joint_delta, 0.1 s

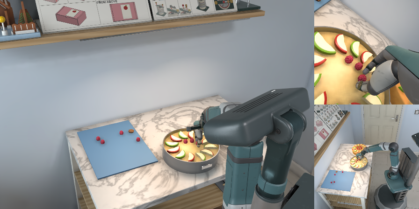R joints 41 3 119 19 0, 439 -315 63, 1 -1 -100, 75 -66 2, 12, tips 15 28 124, 15 65 126, 6 43 74. Torso joints 470. Base. Camera -200 635 894, 59 -63 -50, -72 -69 1

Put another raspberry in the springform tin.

R500495495510500501t500500500i500500500m500500500 B500500500
